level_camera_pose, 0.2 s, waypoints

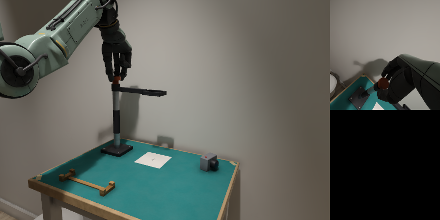R -177 58 796, 0 100 -1, 25 1 97, 40, tips 19 27 148, 30 86 150, 8 85 150, -13 49 73. Camera 347, 1 22 98, 100 -3 0
R456515449500600499525501597040t500500500i500500500m500500500r500500500

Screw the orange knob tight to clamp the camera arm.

R456514449500600499488501599040t500501500i500498500m500499500r500500506
